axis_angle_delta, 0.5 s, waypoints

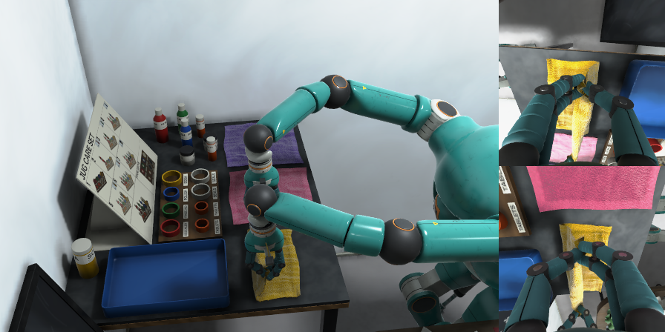R 632 -101 107, -5 1 -100, -100 7 5, 0, tips 0 -7 142, 12 3 143, -12 -1 144. L 663 100 87, -6 0 -100, 100 -7 -6, 0, tips 0 8 145, 12 -4 147, -12 -4 147. Base. Camera 828 978 1110, -12 -78 -61, -99 17 -3

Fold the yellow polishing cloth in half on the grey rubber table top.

right position: -2.9 0.4 -1.9; rotation: 0.14 0.99 0.03 3.1; thumb: 0.0 2.4 -1.6; index: 0.0 -1.6 -0.9; middle: 0.0 -2.1 -1.3
left position: -1.8 0.3 -1.2; rotation: 0.04 1.00 0.02 4.1; gripper: 0.1; thumb: 0.0 -3.3 -2.3; index: 0.0 2.6 -1.6; middle: 0.0 2.7 -1.7
base: 0.0 0.0 0.0
